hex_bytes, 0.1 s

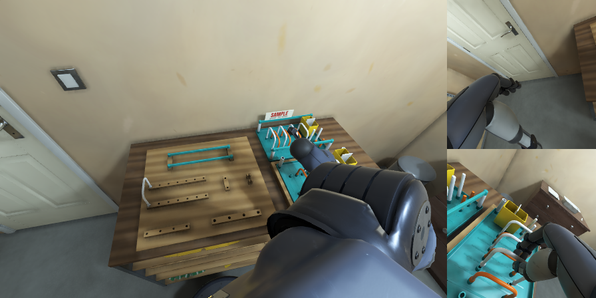R 378 607 434, 17 98 8, 96 -19 22, 5, tips 15 37 124, 23 58 125, 7 56 126, -10 39 64, -21 40 57. L -464 328 -31, 0 100 0, 66 0 -75, 96, tips 15 12 123, 21 -106 124, 4 -106 125, -13 -107 122, -28 -104 102. Base. Head -41 49. Camera 758, 0 75 66, 100 0 0

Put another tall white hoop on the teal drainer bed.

7FD7FA8267FB7FA801FFF800800800800800800800800800800800800800800800800800800800800800000800800800800800800800800800800800800800800800800800800800800
